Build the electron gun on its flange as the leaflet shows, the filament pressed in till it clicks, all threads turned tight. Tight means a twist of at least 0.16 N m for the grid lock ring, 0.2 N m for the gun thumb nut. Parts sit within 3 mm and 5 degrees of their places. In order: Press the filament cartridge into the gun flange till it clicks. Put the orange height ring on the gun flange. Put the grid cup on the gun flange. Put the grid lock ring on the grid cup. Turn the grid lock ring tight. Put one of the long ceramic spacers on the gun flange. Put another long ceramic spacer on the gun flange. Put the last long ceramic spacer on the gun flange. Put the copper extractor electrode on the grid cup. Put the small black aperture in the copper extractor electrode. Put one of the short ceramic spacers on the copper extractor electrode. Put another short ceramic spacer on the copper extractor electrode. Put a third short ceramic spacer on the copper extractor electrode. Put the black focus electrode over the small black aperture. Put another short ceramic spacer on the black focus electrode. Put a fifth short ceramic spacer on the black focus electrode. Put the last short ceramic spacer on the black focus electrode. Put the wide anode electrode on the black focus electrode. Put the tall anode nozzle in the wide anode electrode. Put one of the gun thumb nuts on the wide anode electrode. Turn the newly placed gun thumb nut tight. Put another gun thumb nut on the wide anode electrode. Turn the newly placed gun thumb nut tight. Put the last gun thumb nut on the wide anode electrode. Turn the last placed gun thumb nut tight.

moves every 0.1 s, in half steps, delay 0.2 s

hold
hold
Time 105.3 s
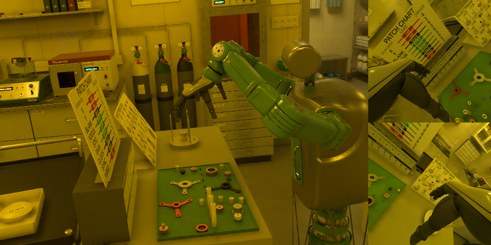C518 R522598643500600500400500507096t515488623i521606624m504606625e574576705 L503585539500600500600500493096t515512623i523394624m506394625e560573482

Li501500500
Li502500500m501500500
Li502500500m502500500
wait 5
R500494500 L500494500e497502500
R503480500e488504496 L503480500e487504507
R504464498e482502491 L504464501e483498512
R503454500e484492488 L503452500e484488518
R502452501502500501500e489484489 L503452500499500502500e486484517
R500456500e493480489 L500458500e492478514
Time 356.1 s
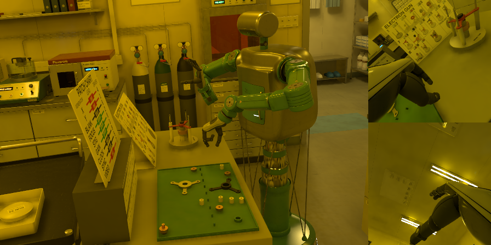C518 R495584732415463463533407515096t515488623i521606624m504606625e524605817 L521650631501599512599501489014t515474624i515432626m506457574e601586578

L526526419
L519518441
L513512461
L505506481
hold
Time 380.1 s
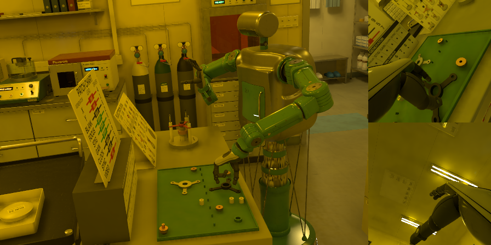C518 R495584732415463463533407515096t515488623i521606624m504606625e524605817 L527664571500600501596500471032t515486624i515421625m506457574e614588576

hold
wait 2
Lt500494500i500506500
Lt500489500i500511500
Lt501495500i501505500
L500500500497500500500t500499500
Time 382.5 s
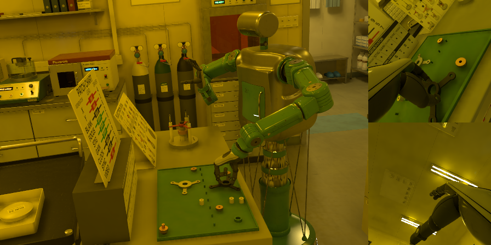C518 R495584732415463463534407515096t515488623i521606624m504606625e524605817 L527660573500600500596500471019t515478624i515431625m507456564e615586576

L469458595500502500500
L469460598501502498500
L470460596501502498500
L470460596502502501500e461480505
L470460596502502501500
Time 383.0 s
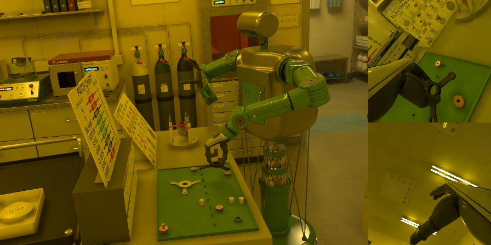C518 R495584732415463463534407515096t515488623i521606624m504606625e524605817 L519649597500600499595499469019t515478624i515431625m507456563e608581576

L467458596
L467460596500502500500
L469460595500504500500
L470460596t501481496m500499499e432474525
L470458596
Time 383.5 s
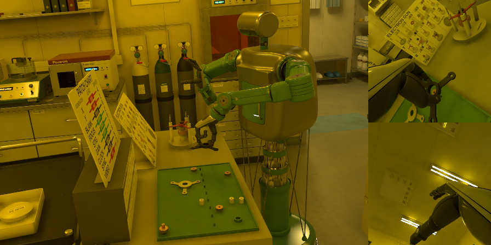C518 R495584732415463463533407515096t515488623i521606624m504606625e524605817 L511638623500600499595500468019t515478624i515431625m507456563e593577580

L469460595500502500500
L469460595
L469460595502502501500
L469464598502502501500e428476556
L468470599e432472561
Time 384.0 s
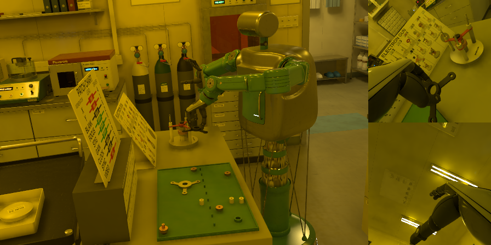C518 R495584732415463463533407515096t515488623i521606624m504606625e524605817 L502628648500600499594500466020t515477624i515431625m507455562e574570590

L468478599500502500500
L468482602
L468494602500504500500
L466500601
L470506593e453500580
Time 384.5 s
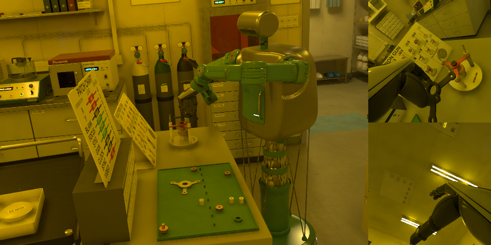C518 R495584732415463463533407515096t515488623i521606624m504606625e524605817 L493621678500600499593499464020t515477624i515431625m507455562e556566609

L474506584e463500573
L481504559500502503500e474502556
L489502537
L495502516
hold
